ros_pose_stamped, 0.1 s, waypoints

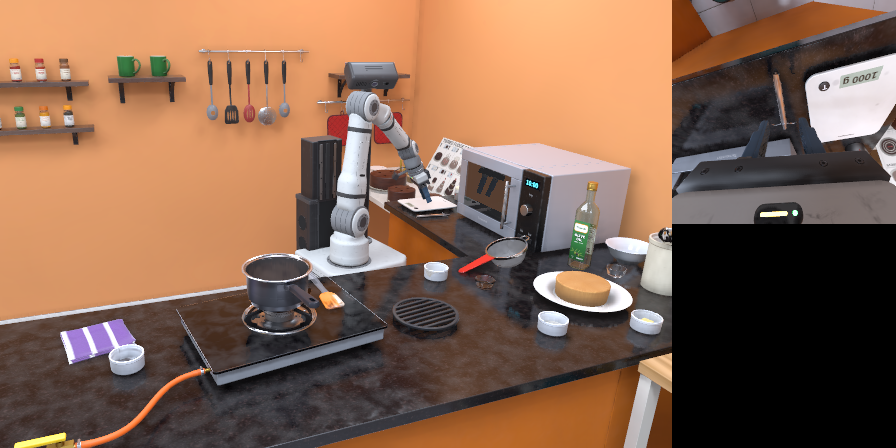R -24 438 85, 14 39 -91, -93 36 1, 42. Base. Camera 1650 -1088 740, -79 51 -33, 54 84 2
pose: {position: {x: -0.0239, y: 0.4379, z: 0.0852}, orientation: {x: -0.551, y: 0.807, z: 0.124, w: 0.174}}
gripper: {position: 0.0417}
base: {forward: 0.0000, left: 0.0000, turn_left: 0.000}

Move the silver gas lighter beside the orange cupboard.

pose: {position: {x: -0.0230, y: 0.4382, z: 0.0853}, orientation: {x: -0.554, y: 0.805, z: 0.118, w: 0.175}}
gripper: {position: 0.0287}
base: {forward: -0.0002, left: 0.0000, turn_left: 0.000}
